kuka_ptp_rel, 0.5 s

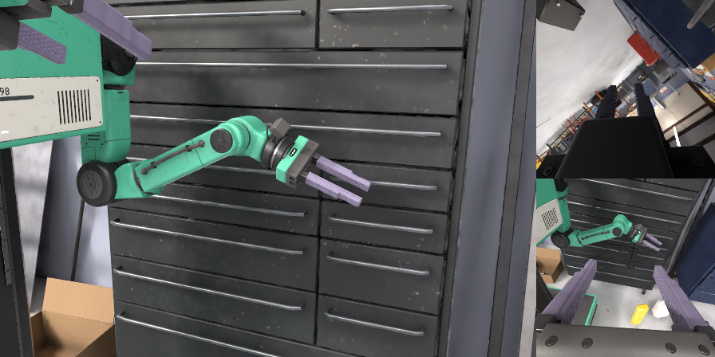R joints 36 57 -9 84 -48 102 -70, 400 -203 364, -7 94 -33, 99 9 5, 80. L joints -7 -4 -2 123 -3 -47 139, 550 235 144, 93 -1 -36, 24 76 60, 24. Torso joints 585. Camera 720 -564 351, -38 90 -22, 92 39 1

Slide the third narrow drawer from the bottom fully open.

R: PTP_REL {A1 0.31, A2 0.24, A3 0.08, A4 -0.69, A5 0.19, A6 0.64, A7 -0.17}
L: PTP_REL {A1 -1.17, A2 1.85, A3 -3.95, A4 -4.30, A5 -14.49, A6 1.61, A7 -6.48}
